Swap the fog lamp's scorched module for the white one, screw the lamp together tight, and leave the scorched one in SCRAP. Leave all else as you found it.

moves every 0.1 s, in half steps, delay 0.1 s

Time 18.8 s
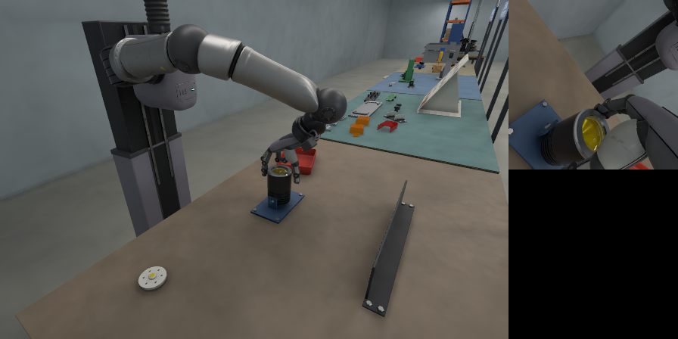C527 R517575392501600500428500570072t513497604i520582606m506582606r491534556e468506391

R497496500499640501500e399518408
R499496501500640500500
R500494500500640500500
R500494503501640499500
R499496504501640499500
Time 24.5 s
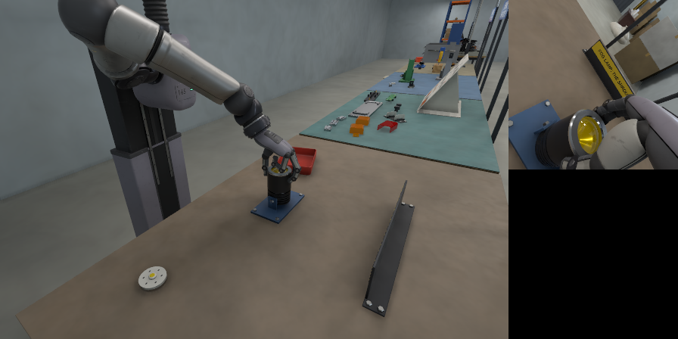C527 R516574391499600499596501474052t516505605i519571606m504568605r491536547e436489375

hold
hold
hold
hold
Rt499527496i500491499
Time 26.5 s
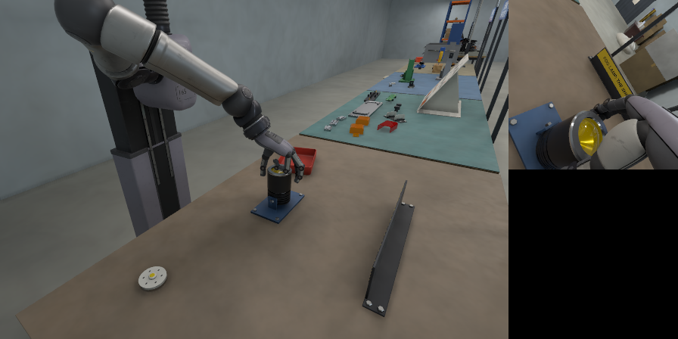C527 R517575392499600500589501455072t513497604i520581606m506581605r491534555e438490375

R501496501499636499500e587502538
R501498501499638499500
R499498501497640500500
R497498503497640500500
R499498504499640501500
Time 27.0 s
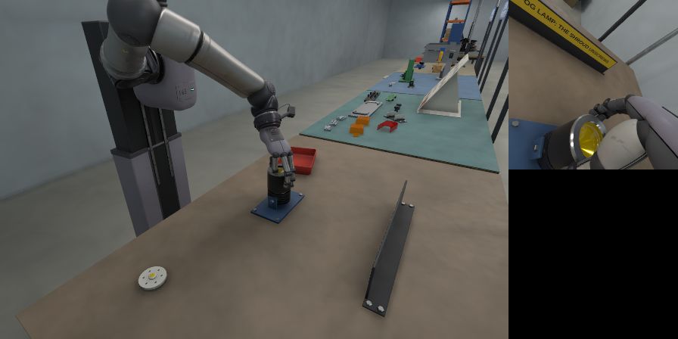C527 R517574391500600501515501401072t513497604i520581606m506581605r491534555e455492384

R499498504499640501500
R499498504500638500500
R499498504500638500500
R499498504500638500500
R499498504499640501500
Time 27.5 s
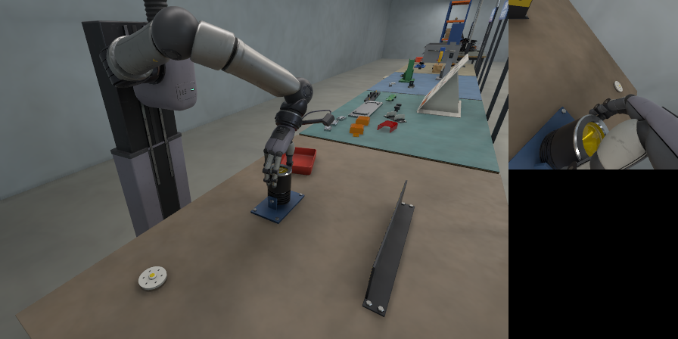C527 R517574391501600500428501431072t513497604i520581606m506581605r491534555e468499392

R499498504499640501500
R499498504500640500500
R500498503500638500500
R499498501500638500500
R499498501500638500500
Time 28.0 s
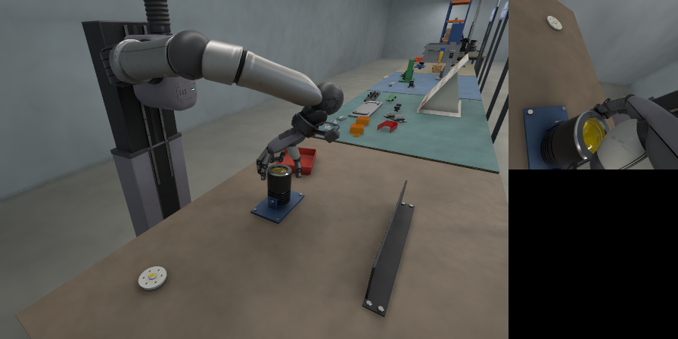C527 R517574392501600500402501520072t513497604i520581606m506581605r491534555e471509393

R499498501500640500500
R499498501500640500500
R499498501501640501500
R499496501501640501500
R499496501501640501500
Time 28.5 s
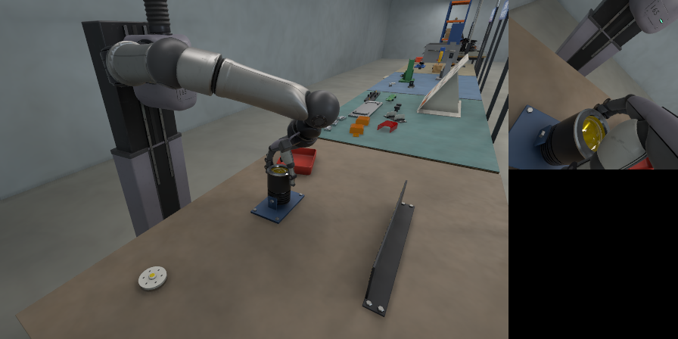C527 R517575391500600499460501592072t513497604i520581606m506581605r491534555e460510382

R499496501501640501500
R497496503500640500500
R499496504501640499500
R499496504501630499500
R501496504503612497500
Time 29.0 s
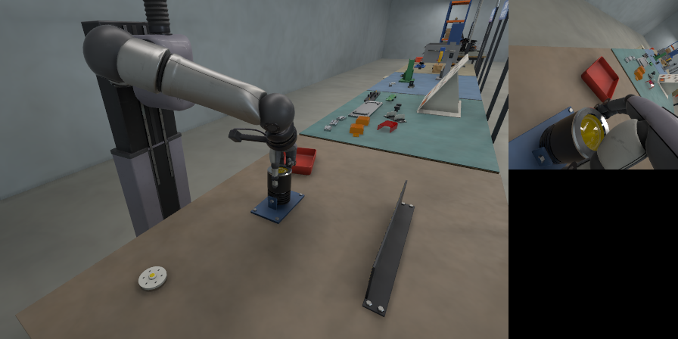C527 R516575391499600499551502586072t513497604i520581606m506581605r491534555e439503372

R501496504503580497500
R501498504503546497500
hold
hold
R500498500500502500500
